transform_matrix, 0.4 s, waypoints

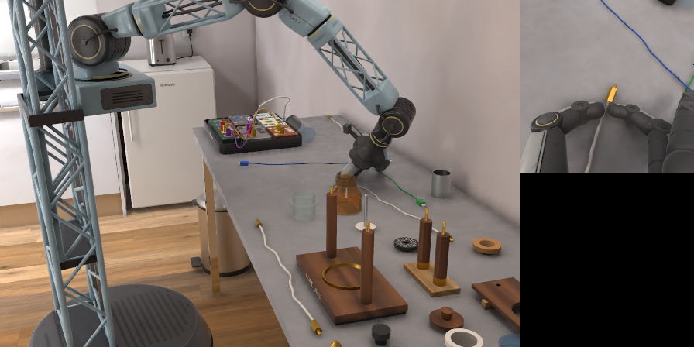R 664 -337 9, -12 61 -78, 93 35 13, 5, tips 0 -16 158, 30 123 159, 0 11 160, -30 123 158. Base. Camera -250 -1659 599, 41 85 -33, 90 -44 -3
matrix: -0.351 0.928 -0.124 0.664 0.711 0.350 0.611 -0.337 0.610 0.126 -0.782 0.009; gripper: 0.005; thumb: 0.000 -0.016 0.158; index: 0.030 0.123 0.159; middle: 0.000 0.011 0.160; ring: -0.030 0.123 0.158
base: 0.000 0.000 0.000

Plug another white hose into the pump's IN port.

matrix: -0.350 0.928 -0.125 0.664 0.711 0.350 0.610 -0.337 0.610 0.125 -0.782 0.009; gripper: 0.000; thumb: 0.000 -0.009 0.158; index: 0.030 0.125 0.157; middle: 0.000 0.004 0.160; ring: -0.030 0.125 0.157
